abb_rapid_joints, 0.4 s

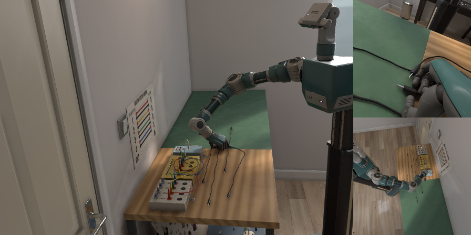R joints 66 52 -98 66 102 -97 -128, 404 -379 -4, -18 -29 -94, -84 54 0, 10, tips 18 29 106, 18 65 108, 6 43 74, -10 40 66, -21 39 60. Torso joints 795. Base. Camera 1156 1234 851, -29 -89 -34, -94 33 -8
MoveAbsJ [65.8,52.3,-97.9,66.5,102.4,-97.4,-127.6], vmax, fine, tool0;
g_MoveTo 9.8;
Set_thumb [17.8,29.2,106.4];
Set_index [17.6,64.5,107.7];
Set_middle [6.3,43.5,74.3];
Set_ring [-9.9,40.0,66.2];
Set_little [-21.0,38.8,60.0];
Set_torso [794.8];
Set_base [0.0,0.0,0.0];

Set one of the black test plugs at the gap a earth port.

MoveAbsJ [65.7,52.2,-97.9,66.4,102.4,-97.4,-127.7], vmax, fine, tool0;
g_MoveTo 0.8;
Set_thumb [17.8,34.2,106.4];
Set_index [18.5,55.7,107.8];
Set_middle [6.0,43.4,73.9];
Set_ring [-9.9,39.9,65.8];
Set_little [-20.7,38.7,60.1];
